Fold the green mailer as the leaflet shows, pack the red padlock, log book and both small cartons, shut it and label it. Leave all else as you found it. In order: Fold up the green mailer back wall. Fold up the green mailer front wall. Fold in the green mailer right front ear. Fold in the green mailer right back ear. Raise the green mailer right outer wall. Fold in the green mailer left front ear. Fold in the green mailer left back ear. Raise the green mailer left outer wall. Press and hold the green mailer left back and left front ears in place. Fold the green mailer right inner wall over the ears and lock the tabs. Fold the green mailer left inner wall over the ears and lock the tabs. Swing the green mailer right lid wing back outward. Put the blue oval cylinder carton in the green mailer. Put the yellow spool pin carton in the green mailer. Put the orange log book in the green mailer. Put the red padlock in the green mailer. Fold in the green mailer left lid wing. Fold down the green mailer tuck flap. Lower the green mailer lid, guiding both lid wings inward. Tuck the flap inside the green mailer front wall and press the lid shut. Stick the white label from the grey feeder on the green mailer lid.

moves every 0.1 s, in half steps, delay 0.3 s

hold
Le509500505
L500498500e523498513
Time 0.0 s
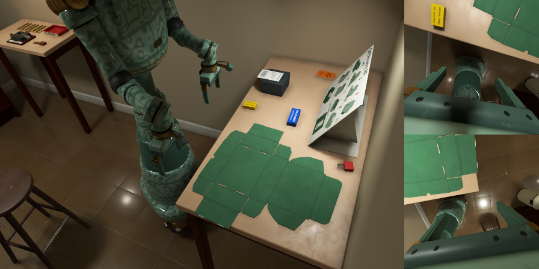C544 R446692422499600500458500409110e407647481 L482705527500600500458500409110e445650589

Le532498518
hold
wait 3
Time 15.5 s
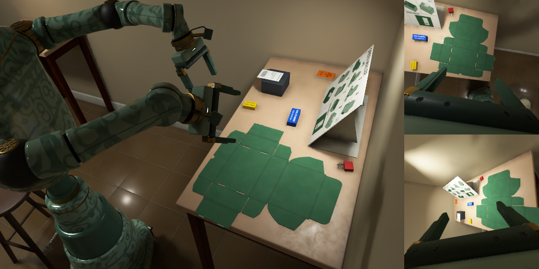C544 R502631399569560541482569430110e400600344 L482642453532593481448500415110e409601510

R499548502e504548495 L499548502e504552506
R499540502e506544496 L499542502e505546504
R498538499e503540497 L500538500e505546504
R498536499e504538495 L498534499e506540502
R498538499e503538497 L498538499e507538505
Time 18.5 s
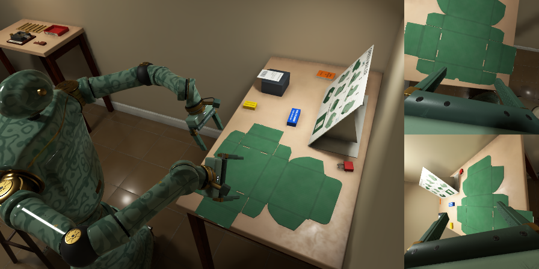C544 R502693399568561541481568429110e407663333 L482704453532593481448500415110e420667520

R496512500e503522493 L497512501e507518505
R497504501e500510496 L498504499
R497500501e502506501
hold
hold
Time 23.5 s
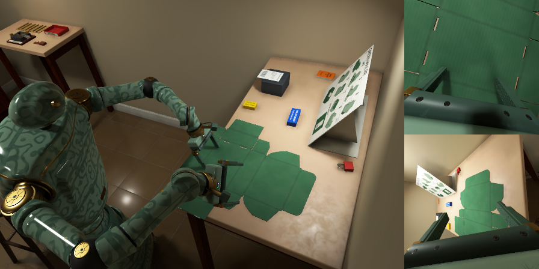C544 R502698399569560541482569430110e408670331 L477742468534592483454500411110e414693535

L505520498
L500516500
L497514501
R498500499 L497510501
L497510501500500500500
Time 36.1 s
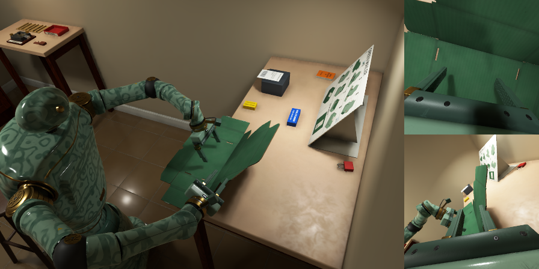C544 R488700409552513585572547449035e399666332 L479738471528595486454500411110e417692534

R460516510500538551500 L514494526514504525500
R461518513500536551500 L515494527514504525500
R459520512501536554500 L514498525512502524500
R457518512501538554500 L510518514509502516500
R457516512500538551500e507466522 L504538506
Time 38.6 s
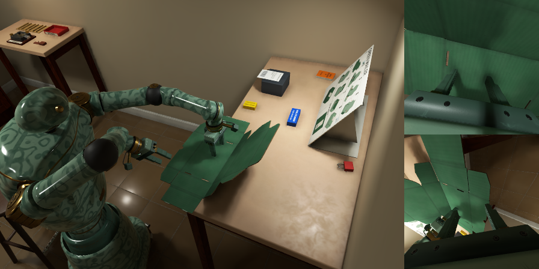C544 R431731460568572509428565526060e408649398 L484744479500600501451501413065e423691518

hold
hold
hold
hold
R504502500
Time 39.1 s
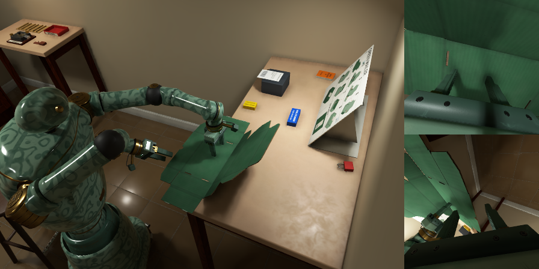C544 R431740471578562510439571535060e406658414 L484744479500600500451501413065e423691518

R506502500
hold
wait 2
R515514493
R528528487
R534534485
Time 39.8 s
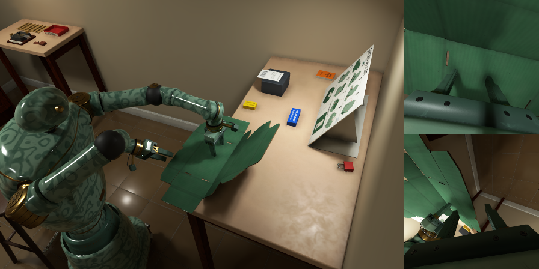C544 R431740471577562510438571535060e406658414 L484744479500600500451501413065e423691518

R531530486500500500480
R526508488
R519486490500500500469
R518470492
R526472488499500502490
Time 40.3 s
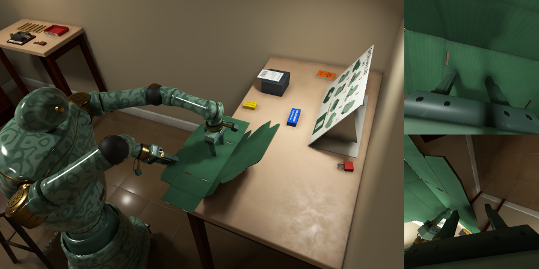C544 R437746468578562510439571535049e409662412 L484744479500600500451501413065e423691518

R531470486502500501490
R531474486502502501492 L497518501
R522488491501502503494 L497504501
R514496497502502505500 L497488501
R512498496510500519500 L501484498500500500500
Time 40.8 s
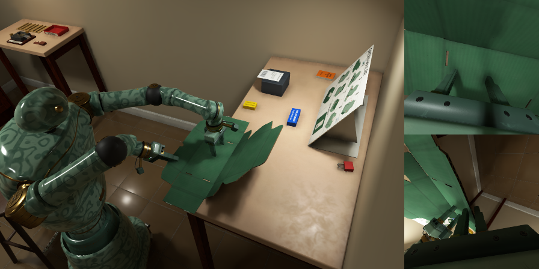C544 R441739465578562511438571534010e409657405 L484744479501600500451501413065e423691518

R511494493520500538500 L505488498
R517492489527500547500 L508496495
R522494487528500551490 L508500495499498502500
R522496487528498551500 L508500497
R522500487528498551500 L509500499500498500500
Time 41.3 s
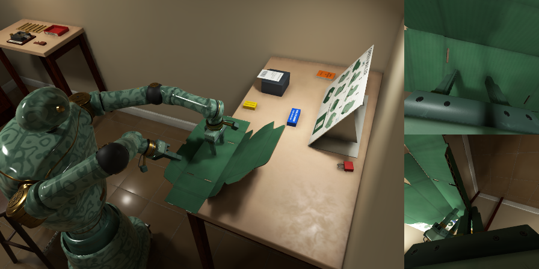C544 R444737464570570515431561538005e412657396 L484742479500600500451501413065e423689518

R525504486528500551500 L510500497
R526504486528500551500 L510502497
R526506486528500549500 L510502497500498500500
R526508486527500549500 L508502497
R526510486527500549500
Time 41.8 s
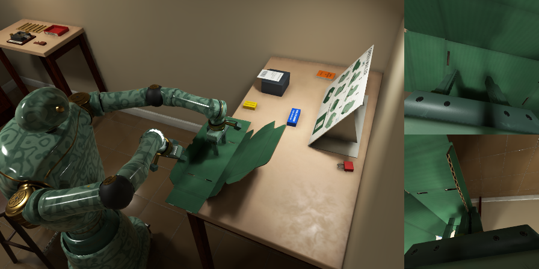C544 R450734461535588534413516547003e417668374 L487742478500600500452500412065e424689514

R526512486527500549500 L502500501
R523514490527500547500
R519516490525500546500 L500500500
R515518493524500545500
R515518495522500543500
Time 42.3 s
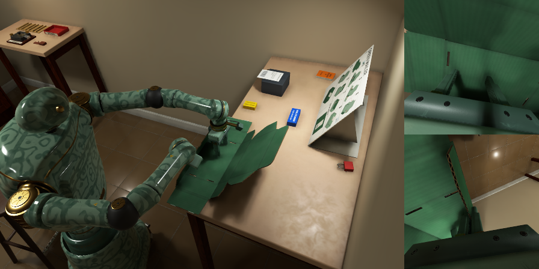C544 R457734457495583555417466544003e418683368 L488742478500600500453500412065e424689511

R510516497515502527500
R504510501503502508500
R494504504488500476500
R486498508475500452500
R482494508468500439500
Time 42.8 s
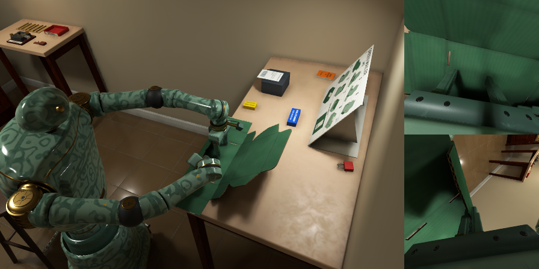C544 R461737455467562571437429533003e418694377 L488742478500600500453500412065e424689511

R479492509466498436500
R477496510466498436500
R477500510466498436500
R477504510466498436500
R479506511466498438500
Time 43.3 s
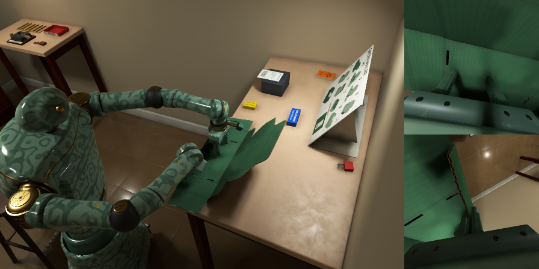C544 R458735457496583555417467545003e418683368 L488742478500600500453500412065e424689511

R479510509467498440500 L500508500
R483510506470500448500 L502512501
R490510503482500468500 L500516500
L500518500
L501518498
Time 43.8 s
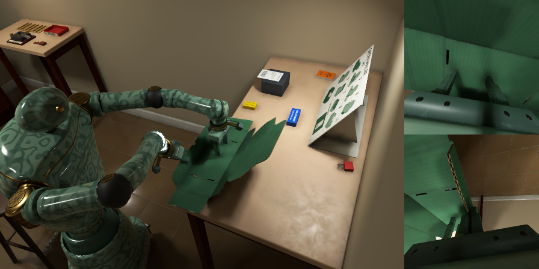C544 R452735460546584530416530545003e415662377 L488742478500600500453500412065e424689511

R503510497499500502523 L501518498
L500520500
R503510499
hold
R496494500499500502500
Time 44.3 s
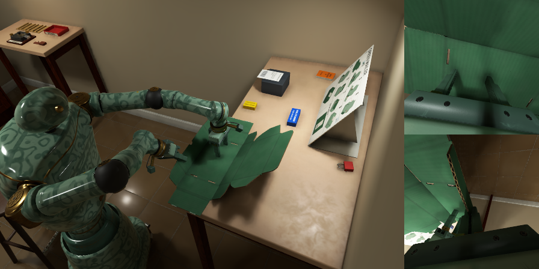C544 R450735461558578523421546541020e414659384 L488744478501600500453501412065e424690511

R473464488
R447436476496502505500
R430440459483508521500
R427464451469508536474
R450492462467488526500
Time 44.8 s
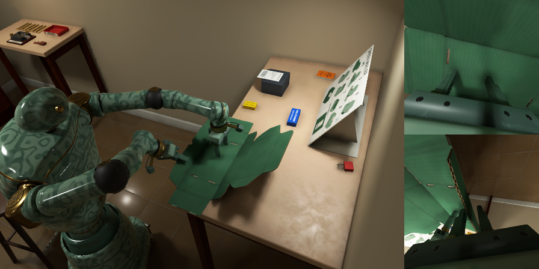C544 R448733460557579523421545541026e414657383 L488744478500600501453501412065e424690511

R479510477469464510500
R496520483472450500500
R497520484474446496500
R497520484476446495500
R499520487476448495500
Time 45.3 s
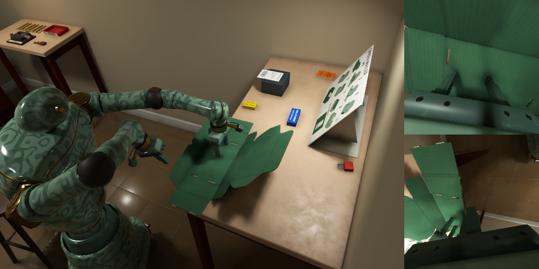C544 R434726450543590508411541520000e408646380 L488744478500600501453501412065e424690511

R499522485474448496500
R499520485474448496500
R499520485475448497500
R499520487476448495500
R499522487476448495500e493488508
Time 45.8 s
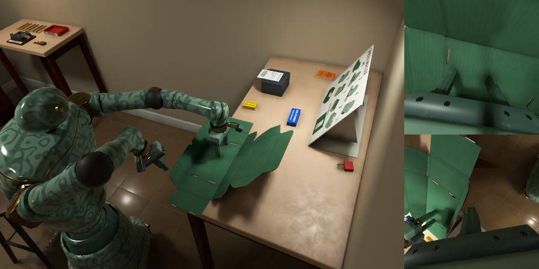C544 R433731446543590508416543467000e408644380 L488744478500600501453501412065e424690511

R499522487474448496500e493488512
R499520485474448496500
R499518487478450496500
R499512491486468497500
hold
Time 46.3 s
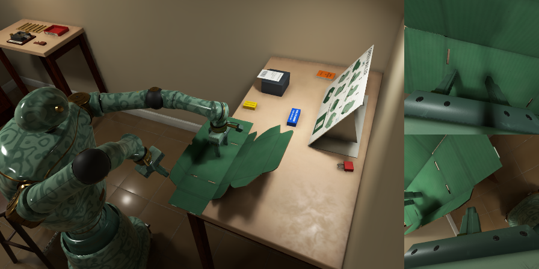C544 R432737443542590508444533424000e406642381 L488744478500600501453501412065e424690511

hold
hold
hold
hold
hold
R501502503
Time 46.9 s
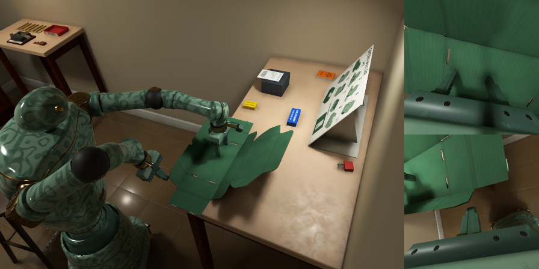C544 R432738441543590508460527413000e406642381 L488744478500600501453501412065e424690511

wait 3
R514494492
R525488486
R532486482501498503500
R536486484502498505500
R539488487503498508500
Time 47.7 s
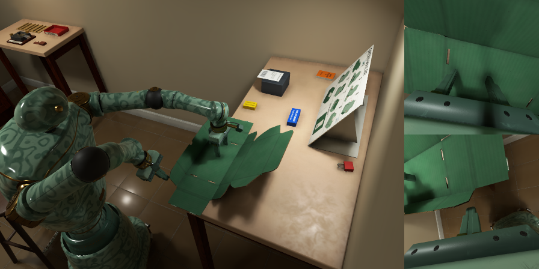C544 R432738441543590508459527413000e406642381 L488744478500600500453501412065e424690511

R542488490503498510500
R546490496505500510500
R547492505505500510500
R551492513507498511500
R552492522506498513500
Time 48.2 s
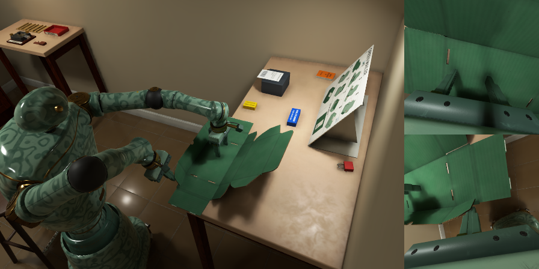C544 R441734437538592511459527413000e406643373 L488744478500600501453501412065e424690511

R551496528506498513500
R549498535506498513500
R542502542505498515500
R535506549505498515500
R524512556507498509500
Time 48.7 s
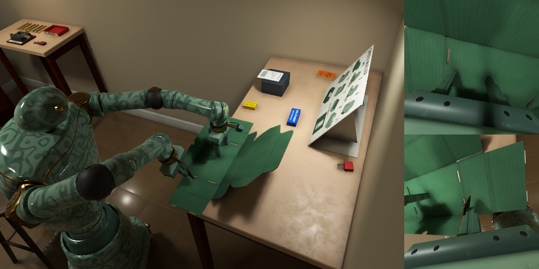C544 R454732440528595516457527414000e410650372 L488744478500600501453501412065e424690511

R512516560509498505500
R498520557510498502500
R490518550508500501500
R493512529504500500500
R500504506
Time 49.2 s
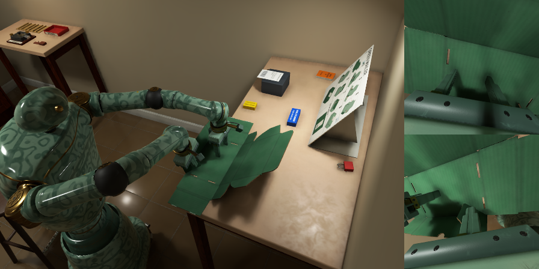C544 R461734453517596522456527414000e415660383 L488744478500600501453501412065e424690511

R509490465496500499500
R512480428491502496500
R493480412488502491500
R475484414490502488500
R489482417496502488500e475456431
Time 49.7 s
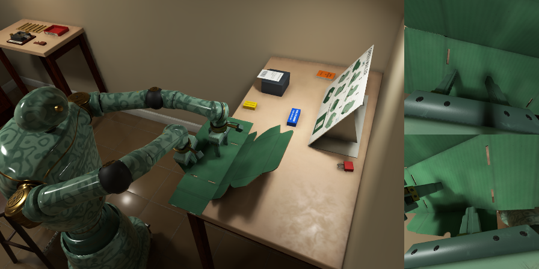C544 R460736457518595524456530415000e415661384 L488744478500600500453501412065e424690511

R519478415503500493500e479476430
R551474417508500497500e483498425
R567474418510500497500
R579488421511498500500
R582502424511498500500
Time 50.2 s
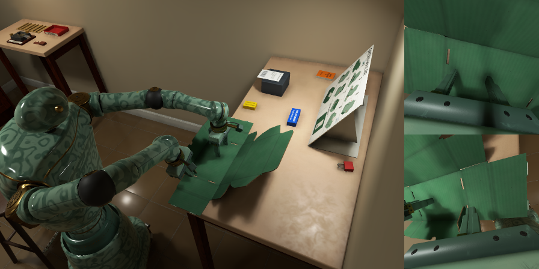C544 R459730435527594519458529414000e410651367 L488744478500600500453501412065e424690511

R586510426509498499500
R583516429507500498500
R567532448506500500500
R549550473504500500500
R529564498
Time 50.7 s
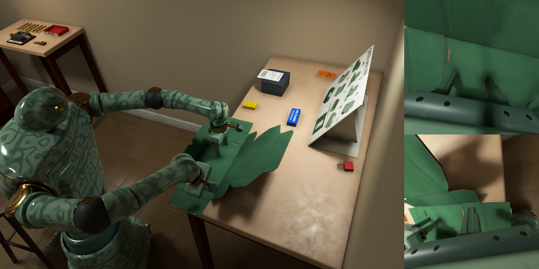C544 R478727414528592528459538417000e409660353 L488744478500600501453501412065e424690511

R513564511
R494542521498500499500
R479512526496500500500
R474488529495500502500
R472478528
